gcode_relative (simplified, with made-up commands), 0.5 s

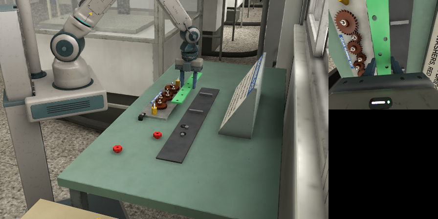R 534 -107 91, 0 0 -100, 76 -65 0, 42. Base. Camera -75 -1343 632, 34 84 -43, 93 -37 0

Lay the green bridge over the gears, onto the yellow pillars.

G91 G1 X-59.6 Y58.7 Z-6.8 A-0.1 B-0.2 C-0.6 S31.5
